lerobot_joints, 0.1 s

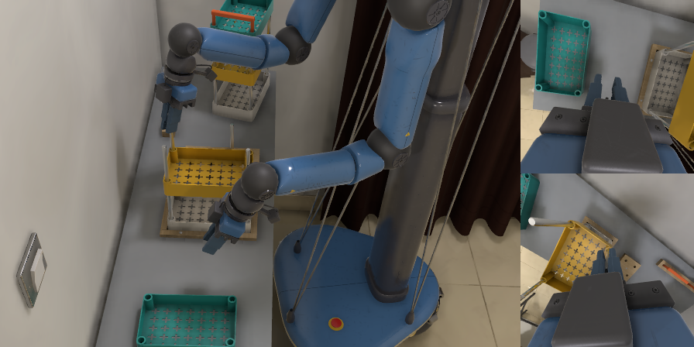R joints -25 20 97 3 -102 -10, 549 11 257, 23 16 -96, 58 -82 0, 9. L joints 18 -7 109 13 -77 -27, 478 299 152, 46 -7 -89, -15 -99 0, 22. Torso joints 781. Base. Camera 532 1216 1264, -12 -71 -70, -99 14 3
{"right_j1.pos": -24.6, "right_j2.pos": 20.4, "right_j3.pos": 97.0, "right_j4.pos": 2.7, "right_j5.pos": -101.5, "right_j6.pos": -9.8, "right_grip.pos": 9, "left_j1.pos": 18.4, "left_j2.pos": -6.9, "left_j3.pos": 108.8, "left_j4.pos": 12.5, "left_j5.pos": -77.4, "left_j6.pos": -27.3, "left_grip.pos": 24, "t1.pos": 781.5, "forward.pos": 0.0, "left.pos": 0.0, "turn_left.pos": 0.0}

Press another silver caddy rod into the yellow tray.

{"right_j1.pos": -24.6, "right_j2.pos": 20.0, "right_j3.pos": 96.6, "right_j4.pos": 2.7, "right_j5.pos": -100.7, "right_j6.pos": -9.8, "right_grip.pos": 0, "left_j1.pos": 18.4, "left_j2.pos": -6.9, "left_j3.pos": 108.8, "left_j4.pos": 12.5, "left_j5.pos": -77.4, "left_j6.pos": -27.3, "left_grip.pos": 24, "t1.pos": 781.5, "forward.pos": 0.1, "left.pos": 0.1, "turn_left.pos": 0.0}
